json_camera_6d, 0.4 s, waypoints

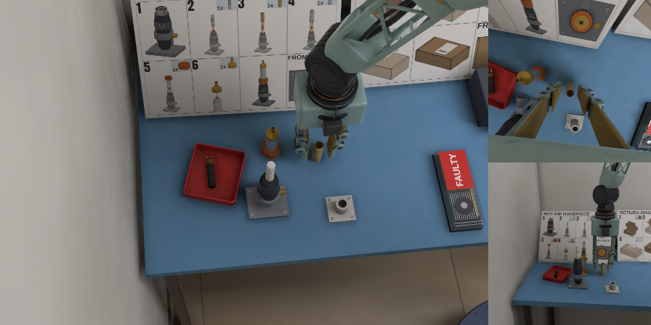R 154 -32 1455, 0 42 91, 99 -9 5, 46. Camera 1362, 1 -42 -91
{"arm": {"position": [0.154, -0.032, 1.455], "rotation": [-0.102, -0.904, 0.415, 0.995, -0.091, 0.045], "gripper": 0.046}}

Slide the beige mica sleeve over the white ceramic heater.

{"arm": {"position": [0.154, -0.032, 1.454], "rotation": [-0.102, -0.905, 0.414, 0.995, -0.090, 0.047], "gripper": 0.016}}
